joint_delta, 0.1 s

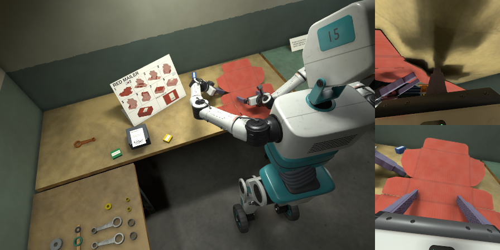R joints 90 0 -130 96 -156 71 -55, 555 28 825, 82 8 -57, 10 -99 0, 128. L joints 70 36 -88 45 -40 60 -82, 631 181 828, 20 -75 -63, 94 34 -11, 0. Torso joints 355. Base. Camera -380 553 1895, 60 -6 -80, -20 -98 -7

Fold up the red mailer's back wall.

R498491504529500535514500 B500500500
